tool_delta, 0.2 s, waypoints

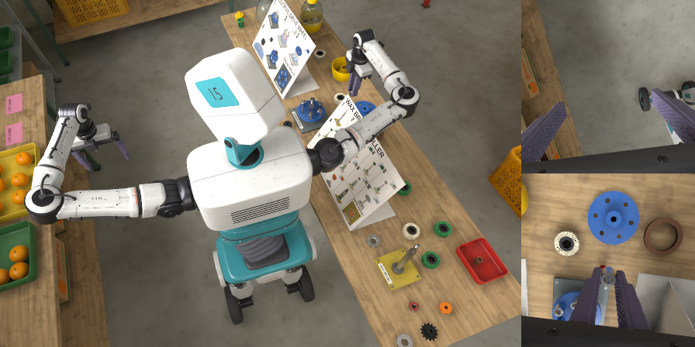R 324 1146 1094, 0 100 0, 32 0 -95, 21. L -602 1074 728, 0 100 0, 96 0 28, 128. Base. Camera 1313, -4 85 52, 100 5 0

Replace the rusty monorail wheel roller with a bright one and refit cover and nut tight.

R474493498500500500489 L500500500
